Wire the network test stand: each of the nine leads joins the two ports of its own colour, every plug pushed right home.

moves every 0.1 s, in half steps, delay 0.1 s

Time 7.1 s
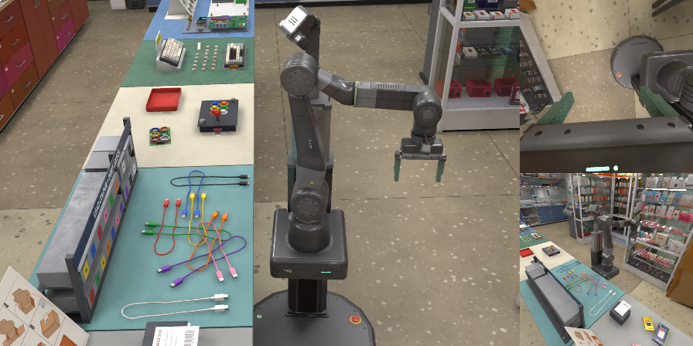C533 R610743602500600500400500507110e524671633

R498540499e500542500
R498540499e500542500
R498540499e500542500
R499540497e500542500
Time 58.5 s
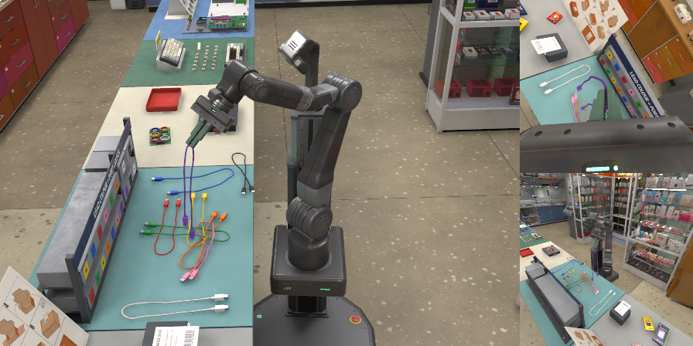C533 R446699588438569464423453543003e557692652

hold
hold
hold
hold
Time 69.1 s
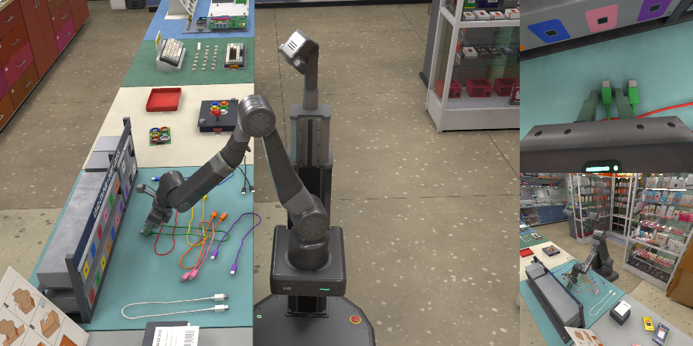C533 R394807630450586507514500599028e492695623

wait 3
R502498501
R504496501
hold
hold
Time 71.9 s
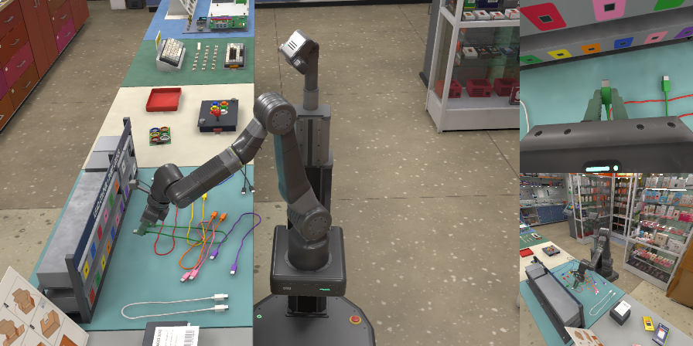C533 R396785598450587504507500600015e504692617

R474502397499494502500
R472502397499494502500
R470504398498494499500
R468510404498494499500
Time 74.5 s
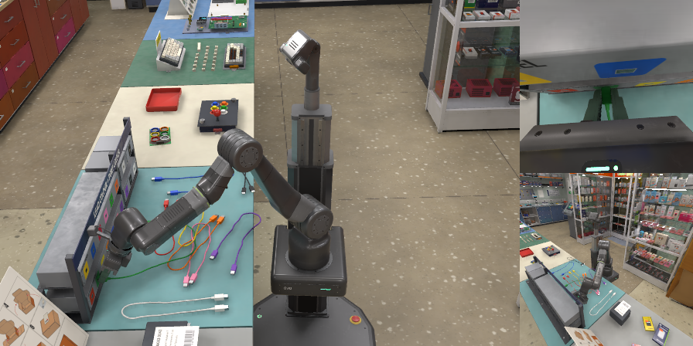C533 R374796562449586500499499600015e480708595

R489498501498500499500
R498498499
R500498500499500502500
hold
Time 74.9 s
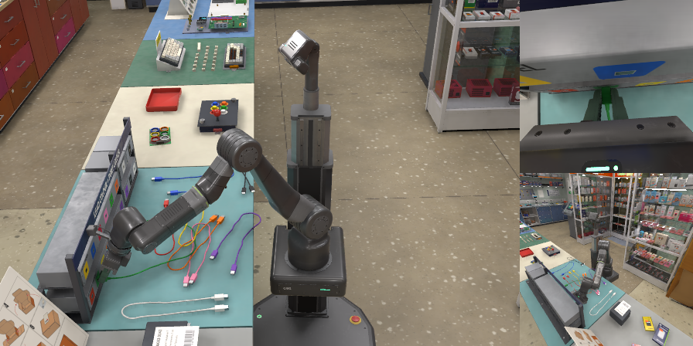C533 R374796562450587500499500600015e480708596

hold
R497498501500500500513
hold
hold
hold
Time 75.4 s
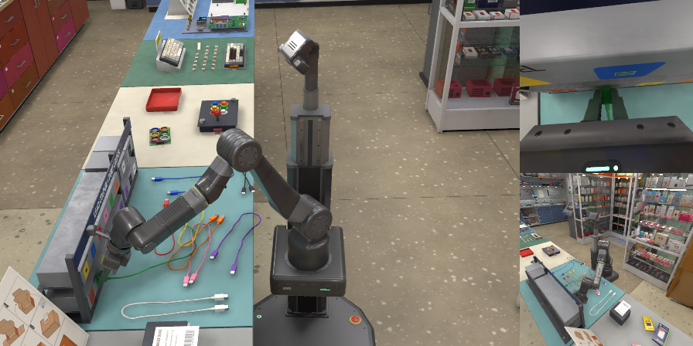C533 R374796562451587500499500600015e480708596

hold
hold
R504498501
hold
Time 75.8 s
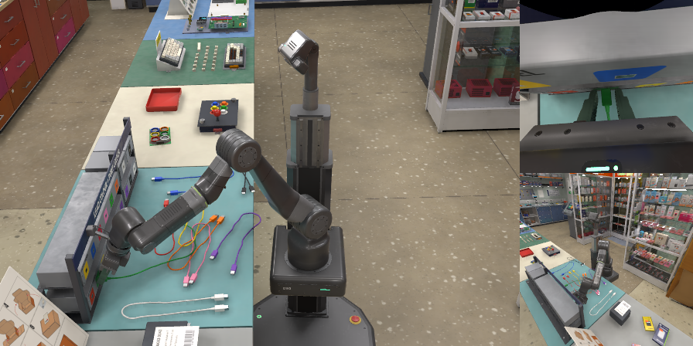C533 R373796562450587500499500600028e480708596

hold
hold
R512482502
R522466503499502502500
R539450517499512502500
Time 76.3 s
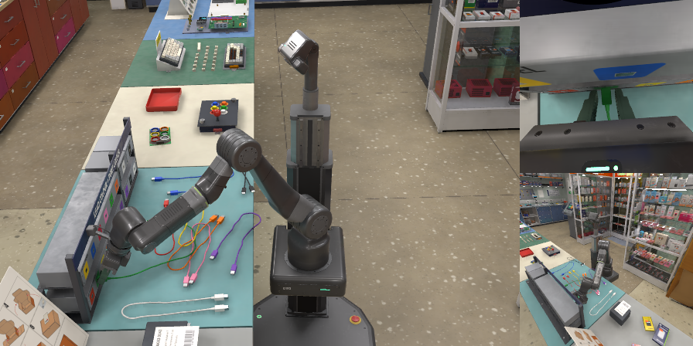C533 R375794562450587500499500600028e482706597

R549446537500524500500
R553462563500532500500
R552484586500536500500
R548500599500538500500
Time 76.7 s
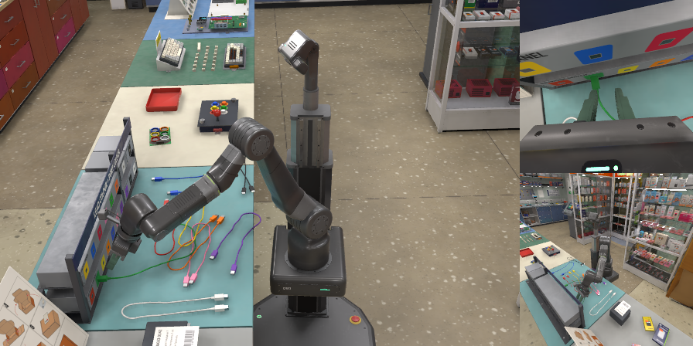C533 R385786572450586508517500599028e492699603

R547506603500538500500
R547508603501538498500
R545508603501538498500
R545508601502538501500
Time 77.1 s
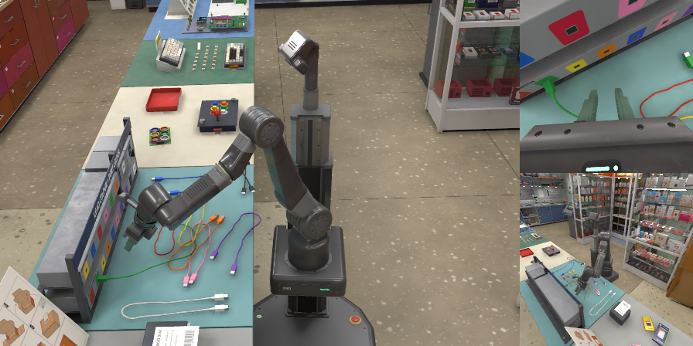C533 R394787594455587521544500590028e498695611

R545508601502538501500
R545508601500538500500
R545508603500538500500
R547508603501538498500
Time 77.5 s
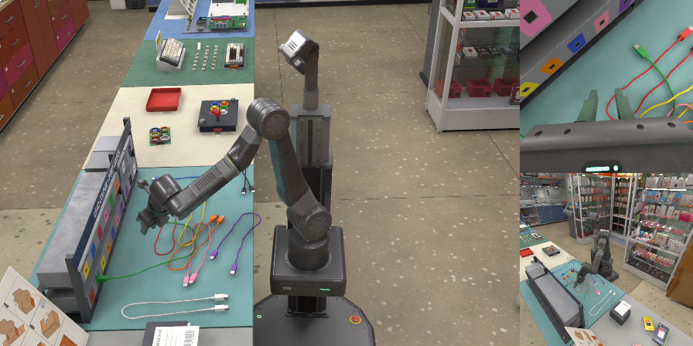C533 R403789615462587533567501574028e502692617

R545508601501538498500
R545508601502538501500
R545508601502538501500
R545508601500538500500
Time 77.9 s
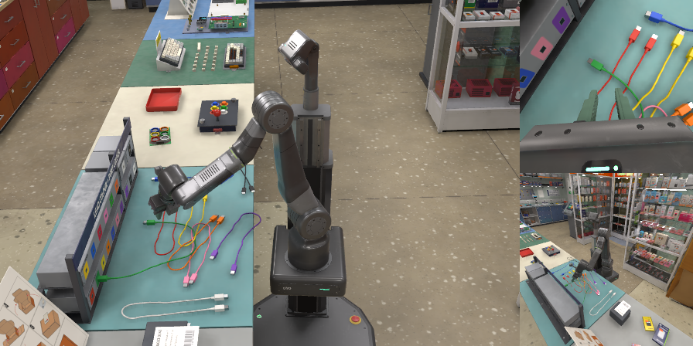C533 R413791637473586542585500553028e505691623

R545508601500538500500
R545508601502538501500
R544506598502538501500
R543508594501536498500
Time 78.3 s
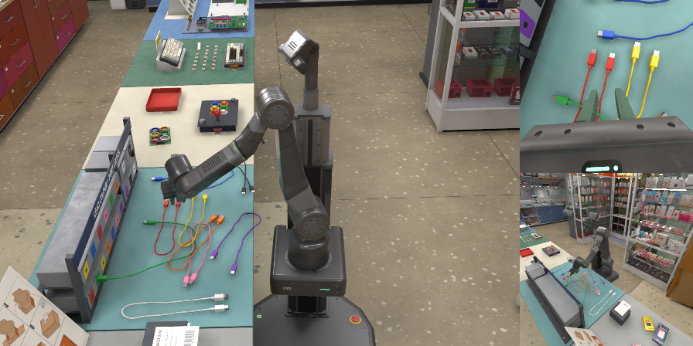C533 R422793659486587548596500528028e506690628

R540510586500534500500
R527514565502524501500
R516516543502514501500
R508510520
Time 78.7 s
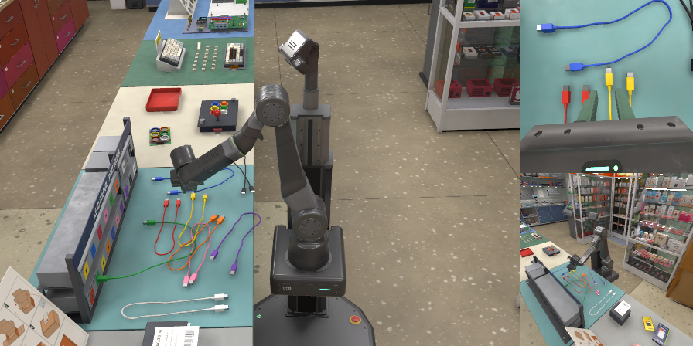C533 R429796675496587550600500507028e503691632

R503502503500502500500
R503498499
hold
R502502501
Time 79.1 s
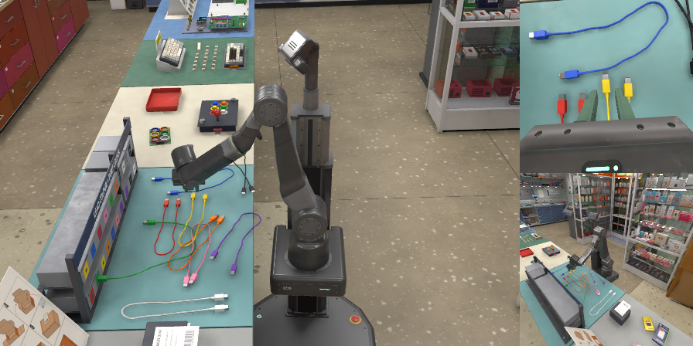C533 R429797677497587550600500505028e503691632

R501512504
R499522510
R498532514503498499500
R500536515
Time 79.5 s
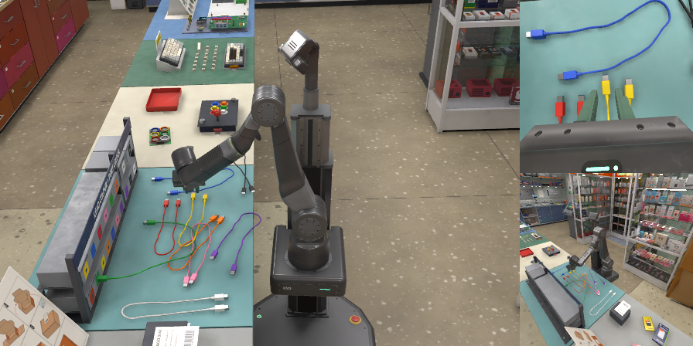C533 R429800678497587550600500505028e499692633

R500534513
R501526511
R502516507
hold
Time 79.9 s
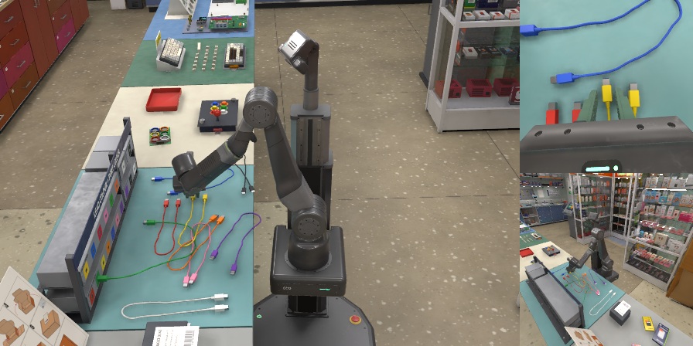C533 R429807681498586551600499506028e494694634

hold
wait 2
R501498498500500500472
hold
hold
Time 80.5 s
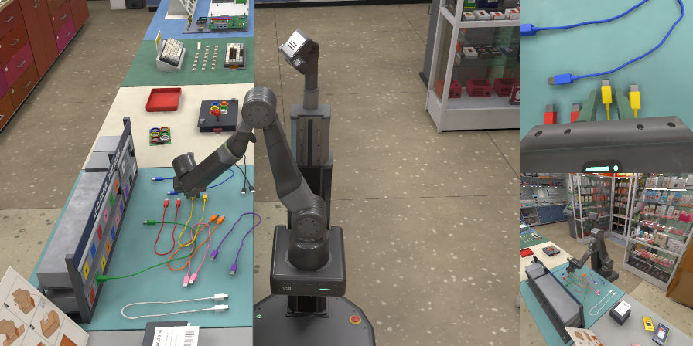C533 R429807681497586551600500506022e494694634

hold
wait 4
R502482492
R504462482499498502500
R503438470499488502500
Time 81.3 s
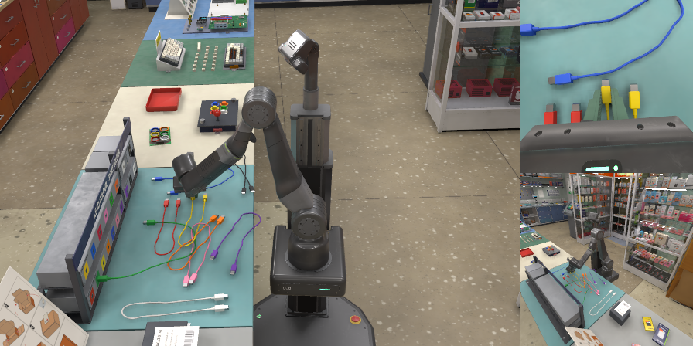C533 R429805680497586551600500506015e498693633

R502422461500478500500
R495418444501468498500
R485428428500464500500
R474450412500462500500
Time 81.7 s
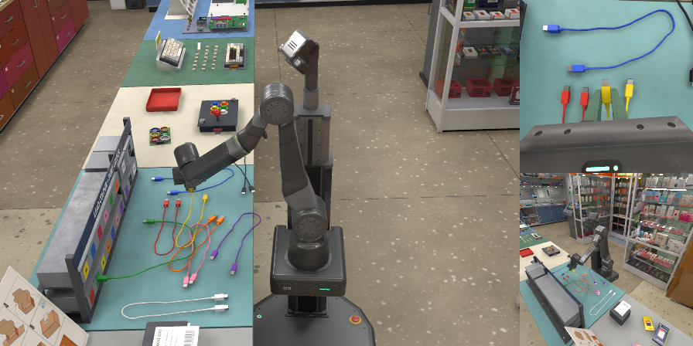C533 R428789671488586549597500524015e513689630

R463472404498462499500
R458488401498462499500
R456494400500462500500
R456498400500462500500
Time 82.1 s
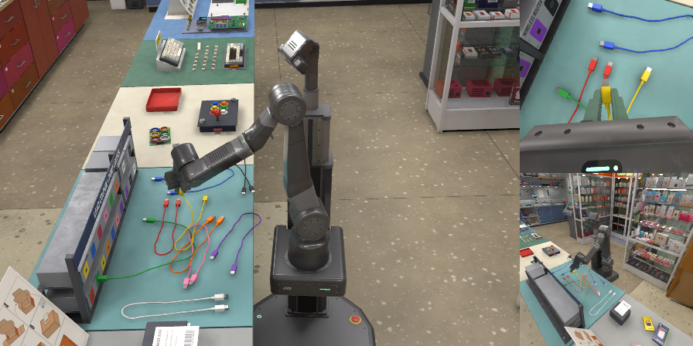C533 R420784650475586544587500550015e514689627

R456498400498462499500
R456498400497462501500
R456498400497460501500
R456498400498460499500
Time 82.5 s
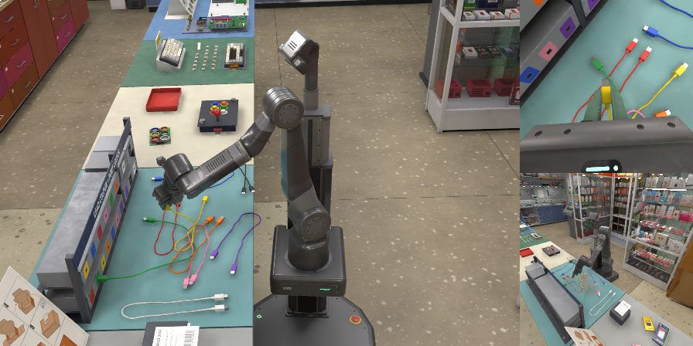C533 R410783629464586535569500572015e510690622

R456496400500462500500
R456496400500462500500
R456496402498462499500
R458496402498462499500
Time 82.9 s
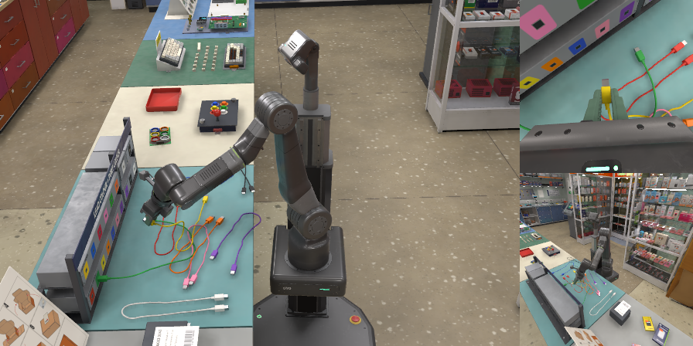C533 R401783608456587524546499589015e504692617

R458498402499462502500
R453506403499460502500
R448518412498462499500
R447538437498464499500
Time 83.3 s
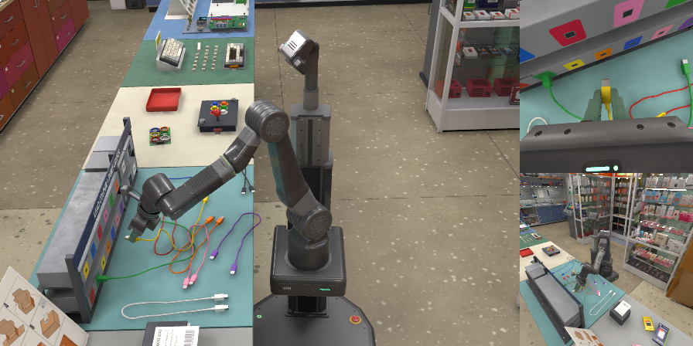C533 R391784587451587510519499598015e496696609

R450556465500468500500
R462554488499478502500
R473540498499490502500
R489520501
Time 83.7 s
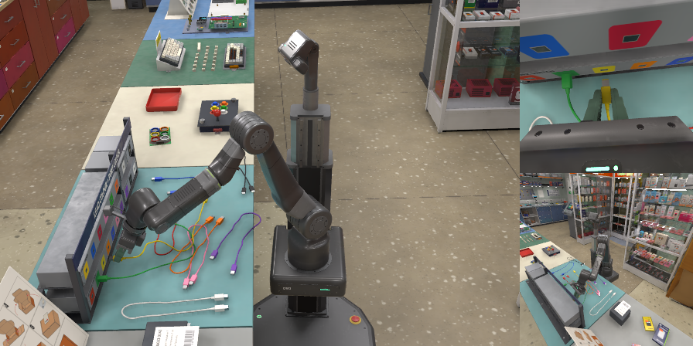C533 R381794580450587500500499600015e487701605

hold
hold
hold
hold
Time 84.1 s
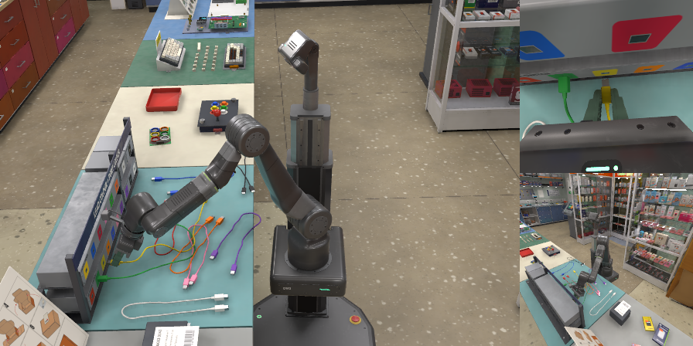C533 R380796580450587500500500600015e486701605

hold
R496498501
R491498501499500497500
R489500501
R487500500
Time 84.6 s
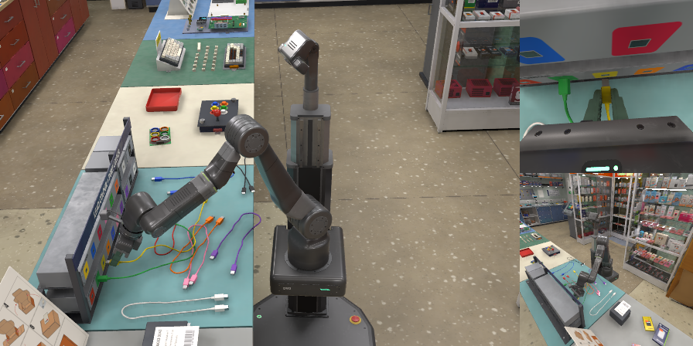C533 R378796580451587500500500600015e484702605

R487498500
R485498501
R481500500501500503500
R475504500501500504500
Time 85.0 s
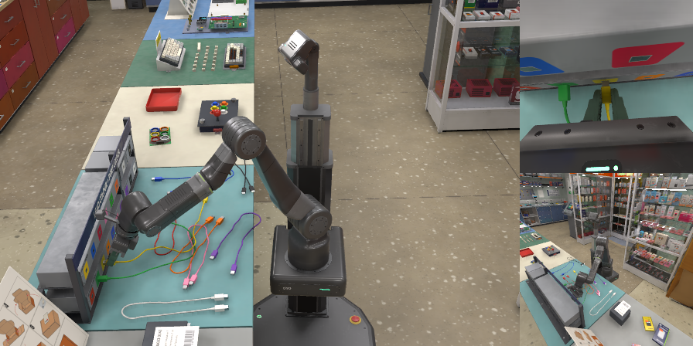C533 R375796580452587500500500600015e482703604

R475508498500500506500
R473510498499500508500
R479506500499500504500
R481502500
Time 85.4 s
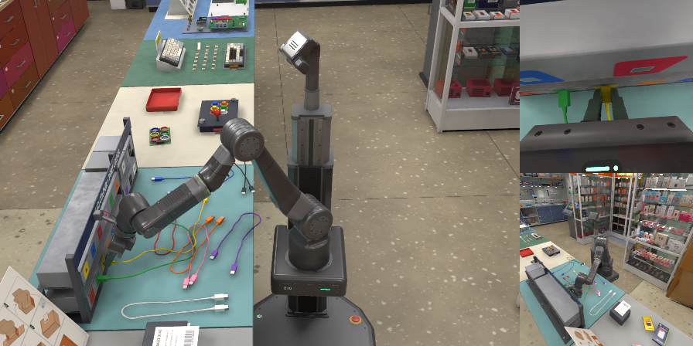C533 R374796580450587500500499600015e481704604

R489500501500500500500
R498500499
R500500500
hold
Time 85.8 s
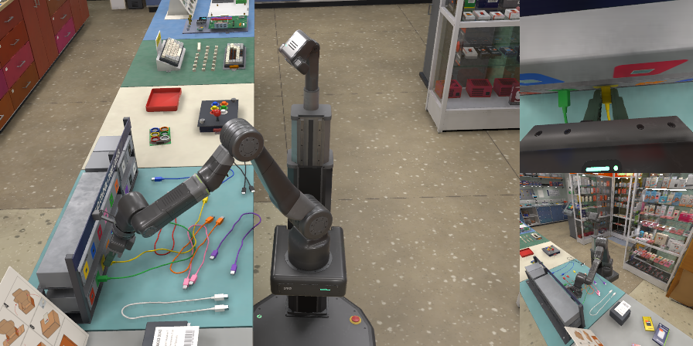C533 R374796580451587500499500600015e481704604

hold
R497500501500500500513
hold
hold
hold
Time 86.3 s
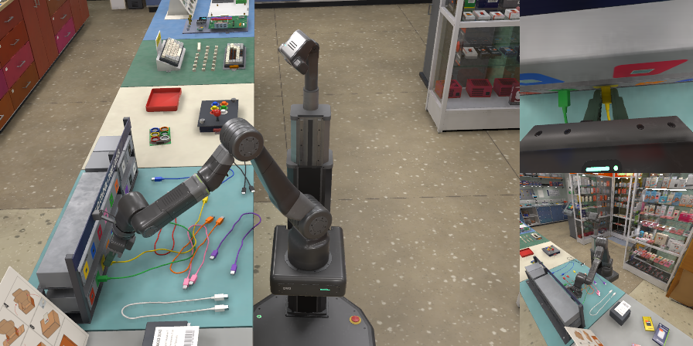C533 R374796580451587500499500600015e481704604

hold
hold
hold
hold
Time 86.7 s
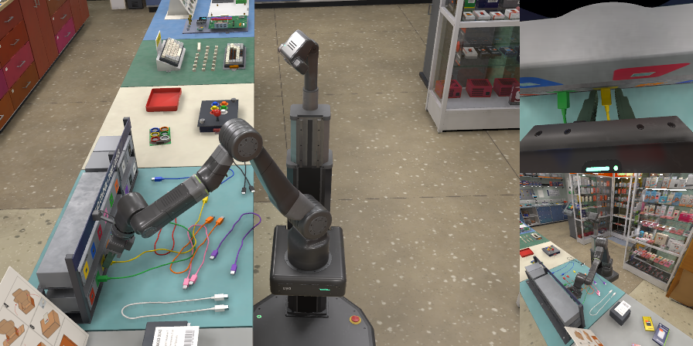C533 R373796580451587500499500600028e481704604

hold
R513482500
R524464504
R539450521498502499500
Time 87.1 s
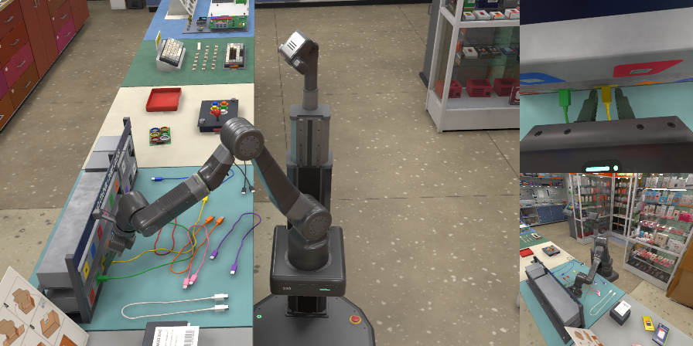C533 R376793580451587500499500600028e484702605

R547450542499506497500
R548468574500508494500
R542494598500508494500
R536512610500508494500
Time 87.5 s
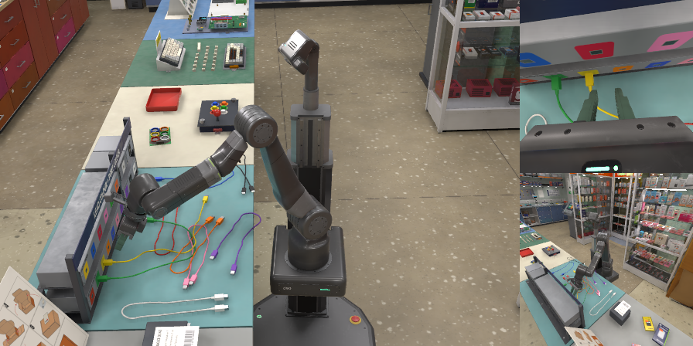C533 R385787594454589502504500600028e493696613

R536516610500508494500
R536516610500508494500
R536516610500508494500
R534516610502508494500
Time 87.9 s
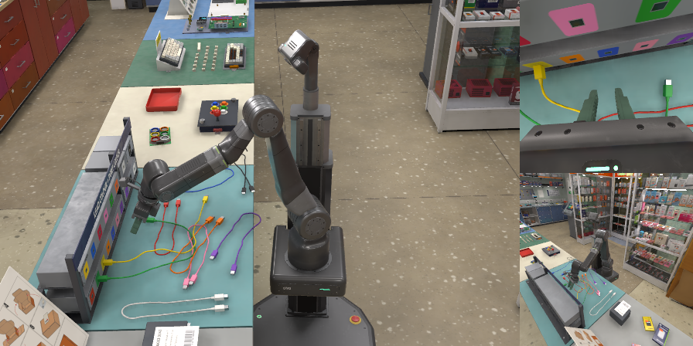C533 R392790618458591503510501600028e498693622

R533516607502510494500
R532516603500510494500
R530518596500508494500
R519520571
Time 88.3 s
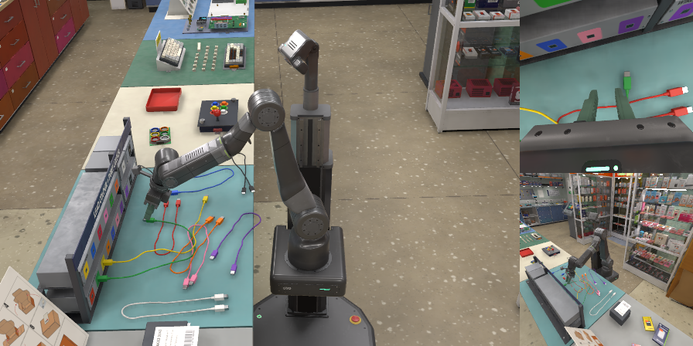C533 R398794640462592506516500599028e500692628

R509520543501504498500
R502512520
hold
R501498498
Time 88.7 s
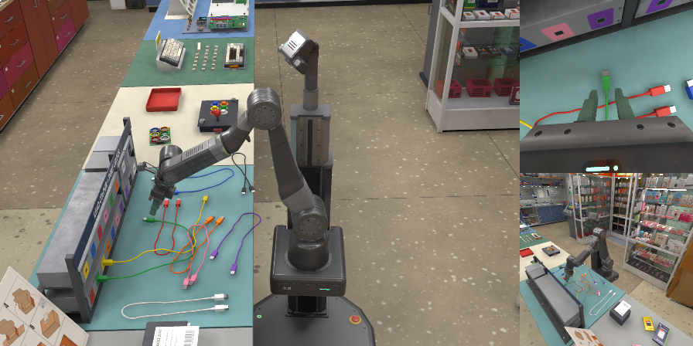C533 R399797646463593506518500598028e498693630

hold
hold
hold
R496508501501502504500
R491518501503502511500
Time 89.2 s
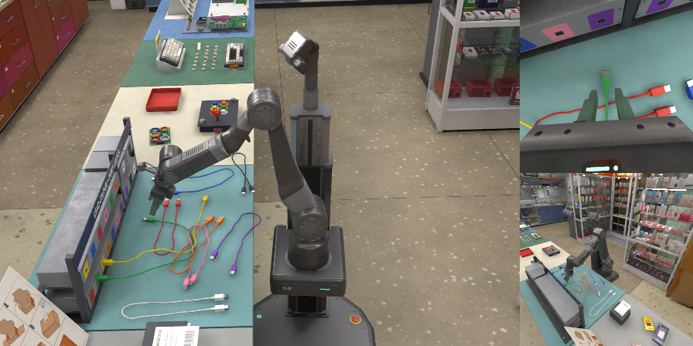C533 R399797646462592507518500598028e498693629

R487530502505504516500
R483534501504504520500
R483536501502502513500
R487532502
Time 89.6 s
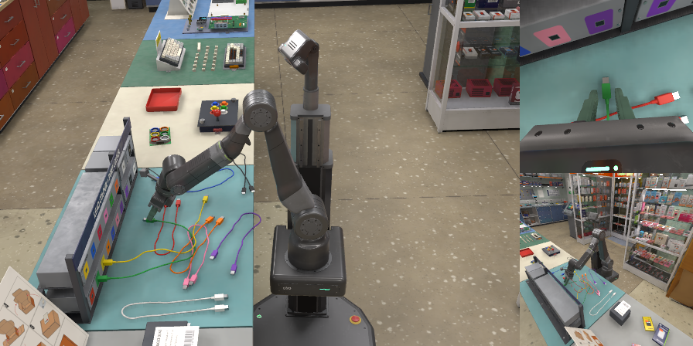C533 R395804647452587510520500598028e493694629

R493520502
hold
hold
hold
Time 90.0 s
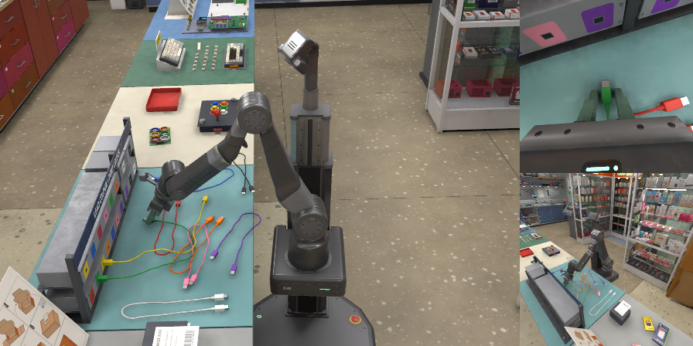C533 R394807647452587510520500598028e491695629

hold
R503500499500500500472
hold
hold
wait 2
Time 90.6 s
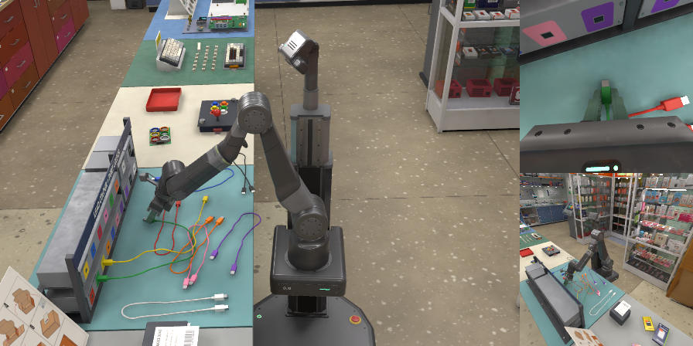C533 R394807647452587510520500598015e491695629

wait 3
R509482499
R516462497
R518438489499496502500
R514422481500490500500
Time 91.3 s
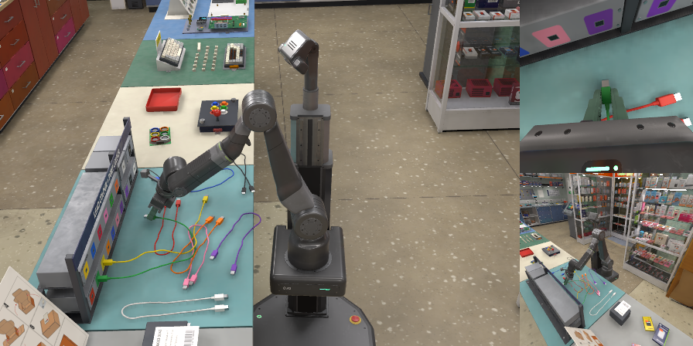C533 R396800646451587509519500598015e497693629

R497412470500486500500
R475410459500486500500
R456412452500486500500
R449418450500484500500
